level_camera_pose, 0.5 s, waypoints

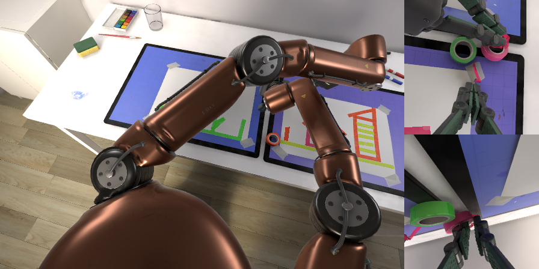R 293 641 577, 22 53 82, -96 0 26, 10. L 391 640 512, -25 93 27, 41 -15 90, 0. Camera 1414, 0 90 43, 100 0 0
R573660394522553582404500526010 L598660378475593527541485590000

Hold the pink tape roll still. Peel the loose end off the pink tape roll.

R573660394522553582403500525000 L598655378
